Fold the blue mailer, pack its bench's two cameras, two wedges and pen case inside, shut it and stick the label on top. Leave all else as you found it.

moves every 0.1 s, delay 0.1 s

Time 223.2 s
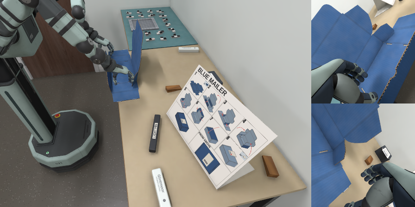C545 R464645442500600500590500543062t512502604i518577605m503577605r490577603e401540426 L429648515509600500400509504035t513484604i517437605m504437605r489436603e386564569

L499495550500493499500e470504540
L499495549500493499500
L500496549500494499500
L500496549500494499500
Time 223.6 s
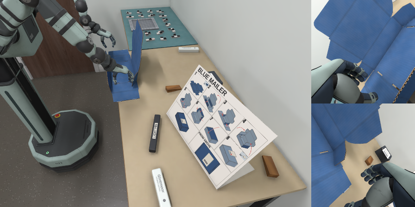C545 R464645442500600500590500543062t512502604i518577605m503577605r490577603e401540426 L429647537511599501401511494035t513485604i518437605m504437605r489436603e373565587

L500496550500493499500
L502497550500493499500
L506500548500494499500
L511503547501495499500e478513513
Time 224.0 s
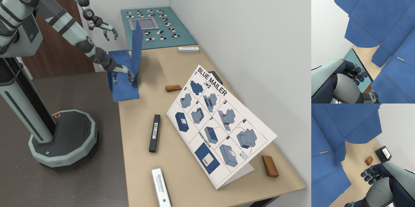C545 R464645442500600500590500543062t512502604i518577605m503577605r490577603e401540426 L430645560513599502402513484035t513485604i518437605m504437605r489436603e357568599

L516505546501497500500e487512508
L520508544500497501500
L523510542
L524511540500498500500
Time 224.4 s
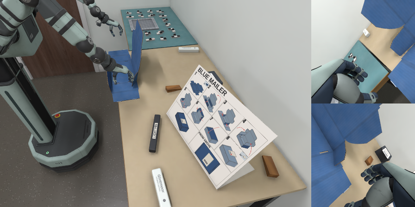C545 R464645442500600500590500543062t512502604i518577605m503577605r490577603e401540426 L439648583512599503403512478035t513485604i518437605m504437605r489436603e351573603

L525511540500498500500
L525511540500498500500
L525511540500498500500
L525510540500497501500
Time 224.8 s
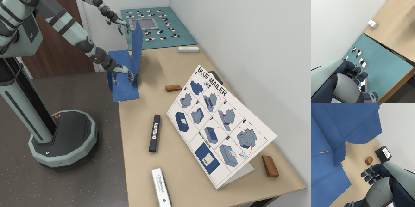C545 R464645442500600500590500543062t512502604i518577605m503577605r490577603e401540426 L450654601511599503404511475035t513485604i517437605m504437605r489436603e359576600

L525510540
L523509537500498500500
L513505523
L503500507501499499500
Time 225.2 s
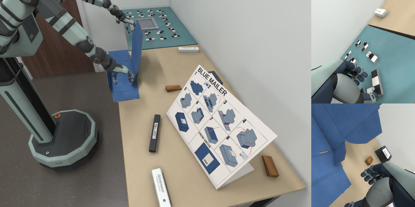C545 R464645442500600500590500543062t512502604i518577605m503577605r490577603e401540426 L460659616509600502404510472035t513485604i518437605m504437605r489436603e369582594

hold
hold
hold
hold
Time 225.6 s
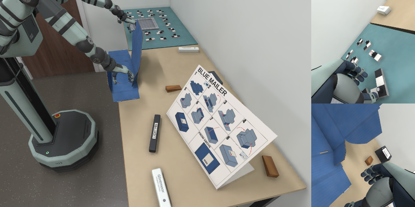C545 R464645442500600500590500543062t512502604i518577605m503577605r490577603e401540426 L461659618510599503405511472035t513485604i518436605m504437605r489436603e370583593

hold
L499499498
hold
hold
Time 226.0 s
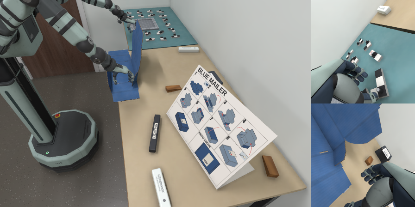C545 R464645442500600500590500543062t512502604i518577605m503577605r490577603e401540426 L461659618510599503405511472035t513485604i517436605m504437605r489436603e370583593

L499498499
hold
L501505501499500502500r500503500
L504516505499500505500t500495500i500503500m500502500
L505525505499500506500t500499500i500501500r500502500
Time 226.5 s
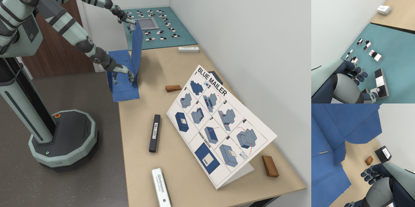C545 R464645442500600500590500543062t512502604i518577605m503577605r490577603e401540426 L462661619508600502404508472035t513485604i518437605m504437605r489437603e374586589

L503527503499500503500t500498500i500501500m500501500
L500521500t500493499i500504499m500503499
L498509499t500499500i500501500m500501500
Lt500495499i500504499m500502499
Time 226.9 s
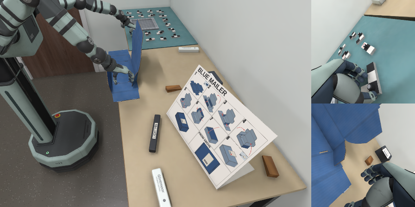C545 R464645442500600500590500543062t512502604i518577605m503577605r490577603e401540426 L463672620503600501404503472027t513480604i517440605m504439605r489439602e379596583

Lt500503501i500499501m500500501
Lt500499500i500502500m500503500r500504500
Lt500497501i500503501m500504501r500506500
Li500505500m500505500r500506500
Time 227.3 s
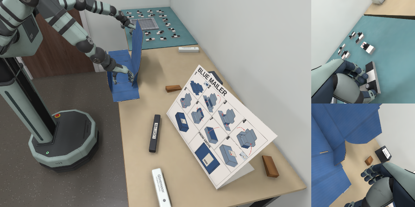C545 R464645442500600500590500543062t512502604i518577605m503577605r490577603e401540426 L463671620504600501404504472027t513480604i517440605m504440605r489439603e379596583

Lt500496500i500505500m500505500r500506500
Lt500495500i500506500m500506500r500506500
Lt500495500i500505500m500505500r500506500
Lt500495500i500506500m500505500r500506500
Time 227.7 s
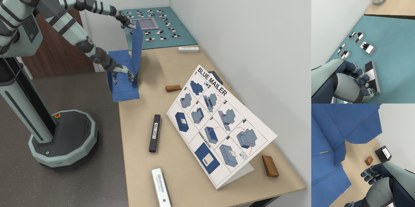C545 R464645442500600500590500543062t512502604i518577605m503577605r490577603e401540426 L463672620504600501404504472014t513474605i517447606m504448605r489448603e379596583

Lt500495500i500506500m500505500r500506500
Lt500498500m500505500r500506499
Lt500499499i500501499m500505499r500505499
Lm500506500
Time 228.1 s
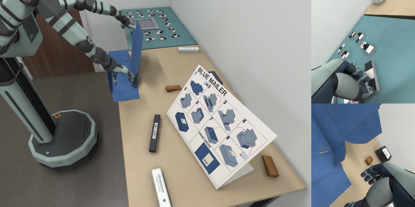C545 R464645442500600500590500543062t512502604i518577605m503577605r490577603e401540426 L463671620504600501404504472008t513472605i518451606m504453606r489454603e379596583

Lt501491497i500506498m500501499r500504500
Lt501486496i500510498m500501499
hold
Lt501489497m500501499
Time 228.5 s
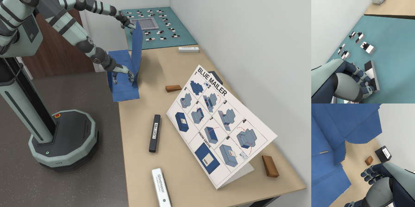C545 R464645442500600500590500543062t512502604i518577605m503577605r490577603e401540426 L463672620504600501404504472004t513470604i518451606m504456605r489459602e379596583

Li498510496
Lt502490497
hold
hold
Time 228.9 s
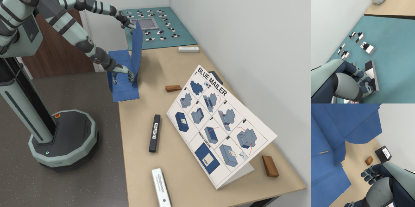C545 R464645442500600500590500543062t512502604i518577605m503577605r490577603e401540426 L463672620504600501404504472003t512470604i518452606m503456604r489460602e379596583

hold
hold
L497498499
Lt503488496
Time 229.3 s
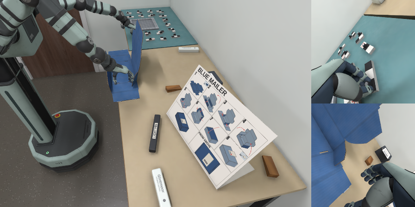C545 R464645442500600500590500543062t512502604i518577605m503577605r490577603e401540426 L463672620504600501404504472003t512470604i517451606m503456604r489460602e379596583

L497498499
hold
Li500511496
L498498497500499500500
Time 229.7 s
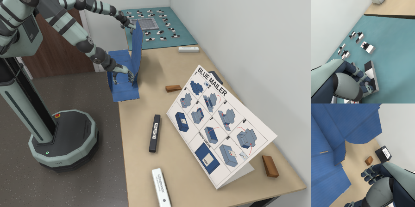C545 R464645442500600500590500543062t512502604i518577605m503577605r490577603e401540426 L463671620504600501404504472003t512470604i517451606m503456604r489460602e379596583

L498497493500497500500t503487496
L499496489500494500500m500502499
L499496486500492500500t503490497i498510496m500501499
L499497485500491500500
